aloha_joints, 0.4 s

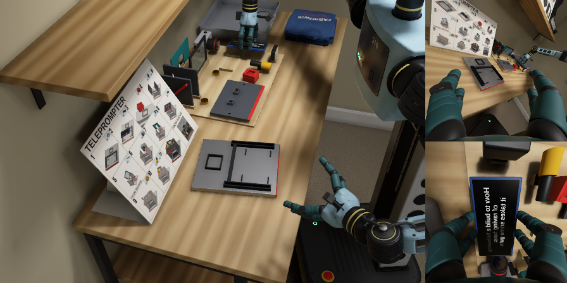R joints 72 88 -96 71 109 -68 -93, 376 -588 68, 6 17 -98, 33 93 18, 66, tips 19 -42 131, 19 41 131, -19 40 131, -19 -42 131. L joints 107 133 -130 125 -31 59 -157, 312 291 214, 48 -85 -20, -68 -51 53, 112, tips 19 66 131, 19 -66 131, -19 -66 131, -19 66 131. Torso joints 704. Base. Camera 521 958 1024, 1 -72 -69, -100 3 -5
[1.874, 2.318, -2.261, 2.183, -0.536, 1.033, -2.737, 1.00, 0.019, 0.066, 0.131, 0.019, -0.066, 0.131, -0.019, -0.066, 0.131, -0.019, 0.066, 0.131, 1.258, 1.543, -1.670, 1.247, 1.896, -1.182, -1.630, 0.59, 0.019, -0.042, 0.131, 0.019, 0.041, 0.131, -0.019, 0.040, 0.131, -0.019, -0.042, 0.131, 0.704, 0.000, 0.000, 0.000]

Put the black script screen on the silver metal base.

[1.873, 2.318, -2.260, 2.183, -0.536, 1.033, -2.738, 1.00, 0.019, 0.066, 0.131, 0.019, -0.066, 0.131, -0.019, -0.066, 0.131, -0.019, 0.066, 0.131, 1.295, 1.539, -1.601, 1.474, 1.762, -1.255, -1.552, 0.46, 0.019, -0.024, 0.129, 0.019, 0.011, 0.126, -0.019, 0.012, 0.126, -0.019, -0.012, 0.126, 0.704, 0.000, 0.000, 0.000]
